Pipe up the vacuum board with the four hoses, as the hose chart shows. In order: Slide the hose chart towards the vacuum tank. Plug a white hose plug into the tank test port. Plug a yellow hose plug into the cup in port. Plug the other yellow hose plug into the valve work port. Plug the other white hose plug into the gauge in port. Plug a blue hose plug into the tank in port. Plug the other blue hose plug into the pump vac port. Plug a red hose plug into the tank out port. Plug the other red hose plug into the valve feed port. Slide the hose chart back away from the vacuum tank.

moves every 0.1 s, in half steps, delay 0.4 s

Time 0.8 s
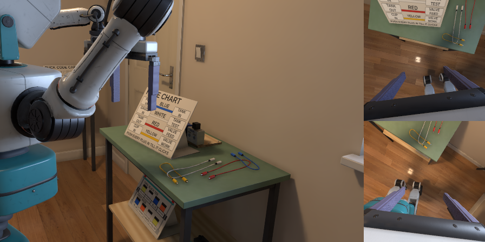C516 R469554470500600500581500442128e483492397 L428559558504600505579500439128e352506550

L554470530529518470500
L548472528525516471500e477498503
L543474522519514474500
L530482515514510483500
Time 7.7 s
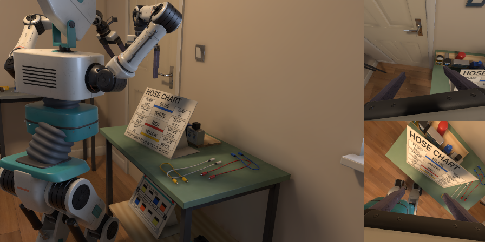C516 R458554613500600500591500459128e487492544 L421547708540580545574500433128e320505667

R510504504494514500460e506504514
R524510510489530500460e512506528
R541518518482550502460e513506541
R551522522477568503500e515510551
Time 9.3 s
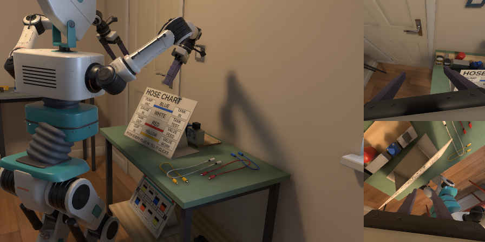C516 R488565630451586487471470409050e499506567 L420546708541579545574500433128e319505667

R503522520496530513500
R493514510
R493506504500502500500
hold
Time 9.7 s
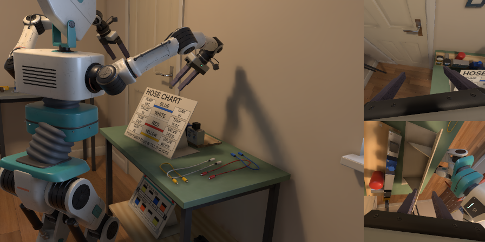C516 R497570639434574511438453437050e504514566 L420546708541579545574500433128e319505667

hold
R493510502
R482520505
R469532506
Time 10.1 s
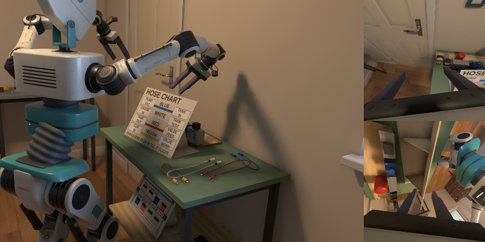C516 R496573641432571516434450444050e505515565 L420546708541579545574500433128e319505667

R462540508
R463540509
R470532508500500500460
R480520506500500500460
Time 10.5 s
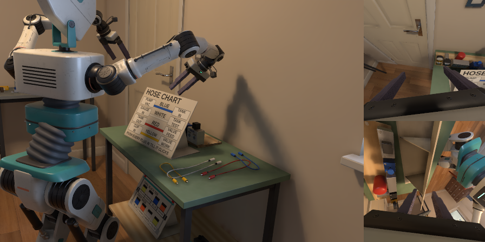C516 R493576641432571516434450444050e505515564 L420546708540579545574500433128e319505667

R489510503501500499460
R496504501501500499460
R500500500500500500478
hold
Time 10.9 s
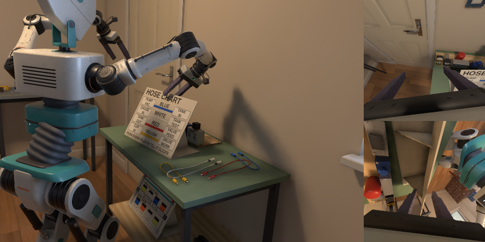C516 R486583643432571516434450444050e505516564 L420546708540579545574500433128e319505667

hold
hold
hold
hold
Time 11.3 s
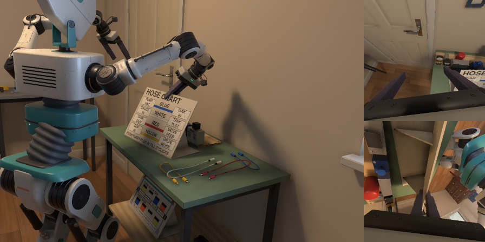C516 R485584643432572516434450444010e505516565 L420546708540579545574500433128e319505667

hold
R487496502501502501500
R472492503
R452492506501504501500
R435494512499506501500
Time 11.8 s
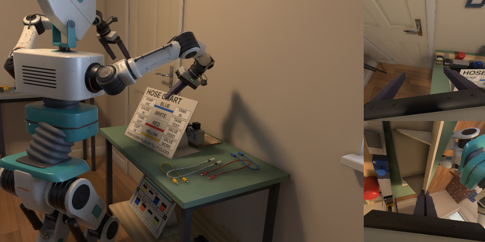C516 R485584643432572516434450444003e505516564 L420546708540579545574500433128e319505667

R428496517499506501500
R428496522499506501500
R431498528499506501500
R433498532500506500500
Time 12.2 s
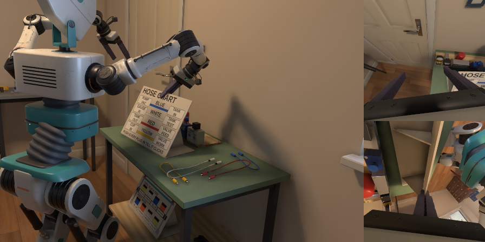C516 R477583644433572519432451445003e505514562 L420546708540580545574500433128e319505667

R434498533500504500500
R435498535499504501500e491496533
R435498538499504501500e498510534
R438498540499506501500e496508535
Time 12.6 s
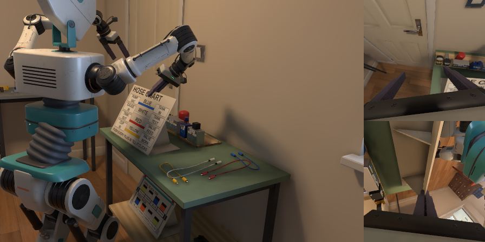C516 R462583650434572522430450449003e502510564 L420546708540580545574500433128e319505667

R440498542500506503500e495508540
R444498540501504501500e491506541
R459502533e488504536
R472506523500502500500e493508527
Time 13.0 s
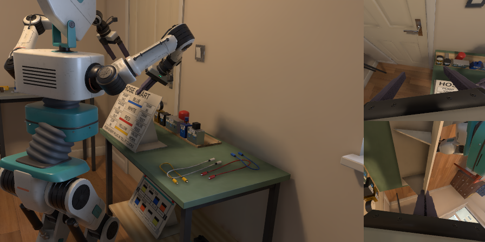C516 R445583659435572524427450452003e500509573 L420546708540580545574500433128e319505667

R483504514e502512516
R492502509e504512507
hold
hold
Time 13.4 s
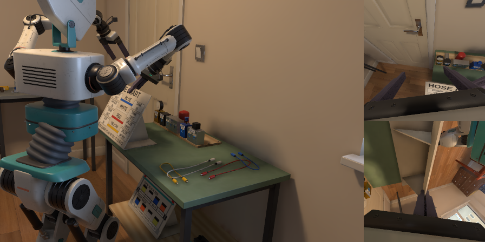C516 R436584667436572525426450454003e497510581 L420547708540580545574500433128e319505667

hold
R500500500501500501524
hold
hold
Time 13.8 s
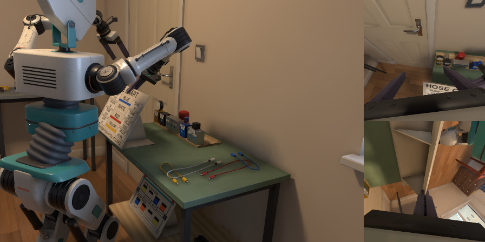C516 R435584668435572525427450454003e498512582 L420546708540579545574500433128e319505667

hold
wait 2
R501498499
R514484494
R531468488
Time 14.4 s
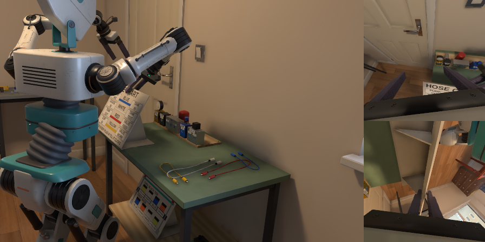C516 R435584668435572526427450454027e498512582 L420546708540579545574500433128e319505667

R556450477500498497500
R576444462501490493500
R590466448501476484500
R597498438501462476500
